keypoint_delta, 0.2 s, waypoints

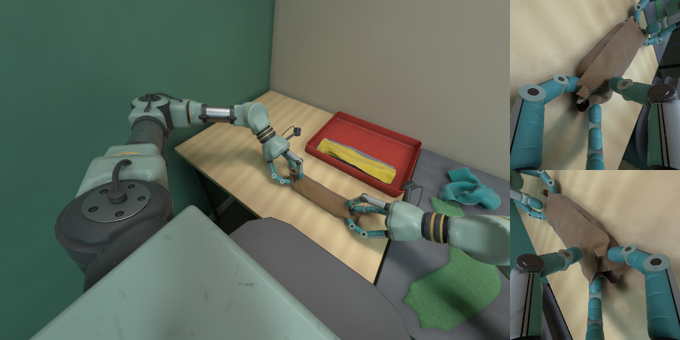R 280 452 219, -57 63 53, 47 78 -43, 38, tips 0 -27 145, 23 13 145, -23 14 145. L 130 452 348, 58 63 -52, 47 -77 -42, 39, tips 0 28 145, 24 -14 145, -24 -13 145. Base. Camera 481, 0 77 64, 100 0 0

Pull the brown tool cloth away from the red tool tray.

R500500501507514492495491504t500503499i495497499m504497499 L500501500494511505505492495t500497500i496502500m504502500 B500500500
